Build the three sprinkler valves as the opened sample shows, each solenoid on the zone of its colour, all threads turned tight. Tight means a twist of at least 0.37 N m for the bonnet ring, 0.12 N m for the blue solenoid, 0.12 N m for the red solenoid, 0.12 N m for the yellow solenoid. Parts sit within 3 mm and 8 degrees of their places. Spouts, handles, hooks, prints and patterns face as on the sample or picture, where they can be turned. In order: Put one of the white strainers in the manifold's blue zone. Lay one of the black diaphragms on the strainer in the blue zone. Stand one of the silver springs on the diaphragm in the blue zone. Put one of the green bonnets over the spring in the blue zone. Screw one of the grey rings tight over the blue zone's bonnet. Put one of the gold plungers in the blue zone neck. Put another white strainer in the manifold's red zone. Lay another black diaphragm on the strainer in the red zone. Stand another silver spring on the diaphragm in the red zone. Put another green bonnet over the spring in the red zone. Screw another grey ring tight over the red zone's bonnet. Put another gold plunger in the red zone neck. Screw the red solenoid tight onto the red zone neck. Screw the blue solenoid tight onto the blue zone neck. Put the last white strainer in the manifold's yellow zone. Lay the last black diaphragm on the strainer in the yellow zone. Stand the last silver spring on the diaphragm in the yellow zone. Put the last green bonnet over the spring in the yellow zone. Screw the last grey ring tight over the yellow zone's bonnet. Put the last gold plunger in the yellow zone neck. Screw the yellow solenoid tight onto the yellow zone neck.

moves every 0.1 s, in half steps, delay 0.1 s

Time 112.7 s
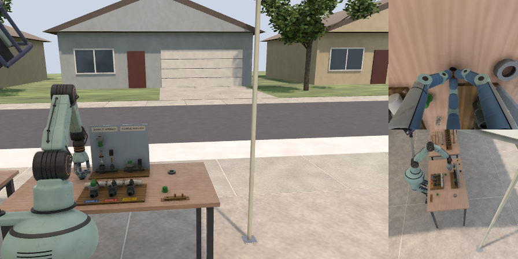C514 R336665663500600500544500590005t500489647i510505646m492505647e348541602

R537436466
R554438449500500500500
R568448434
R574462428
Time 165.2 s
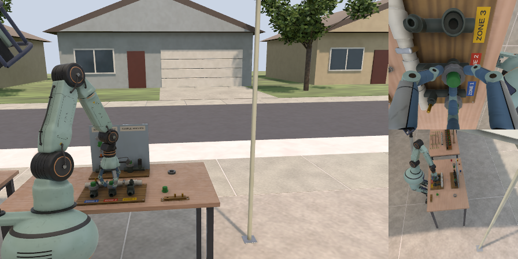C514 R395655607500600500466500406045t500470647i527516646m474515647e368518571

R500500500500406500500t500493500i507503500m494504500
R500500500500394500500i504502500
R500500500500392500500t500497500m497502500
R500500500501394502500
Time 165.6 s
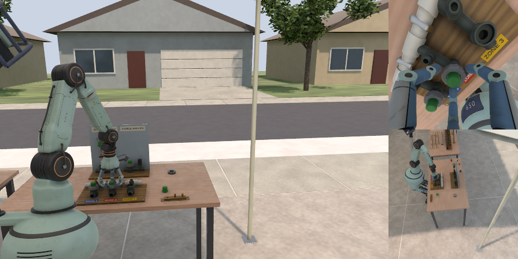C514 R395655607500600500526500403057t500463647i532518646m469518647e368518571

R500500500501394502500
R500500500500394500500
R500500500500394500500
R500500500500392500500
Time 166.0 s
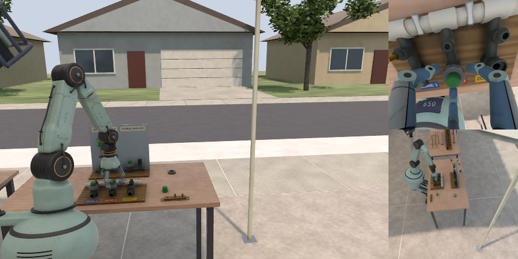C514 R395655607500600500587500451058t500463647i532518646m468519647e368518570

R500500500500392500500
R500500500500394500500
R500500500500394500500
R500500500500392500500
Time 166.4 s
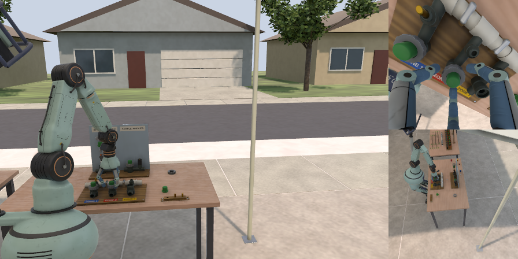C514 R395655607500600500595500530058t500463647i532518646m468519647e368518570

R500500500498394501500
R500500500498394501500
R500500500500394500500
R500500500500394500500
